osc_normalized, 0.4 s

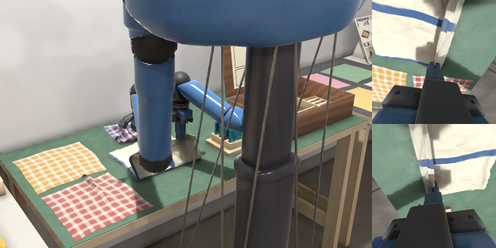R 418 -94 903, 2 0 -100, 100 1 2, 3. L 426 63 895, 0 0 -100, -100 0 0, 3. Base. Camera -855 792 1678, 74 -53 -42, -59 -81 -1

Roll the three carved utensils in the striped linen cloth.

[0.124, -0.002, -0.118, -0.003, 0.111, 0.001, 0.93, 0.104, 0.001, -0.131, 0.010, 0.109, 0.013, 0.93, 0.000, 0.000, 0.000]
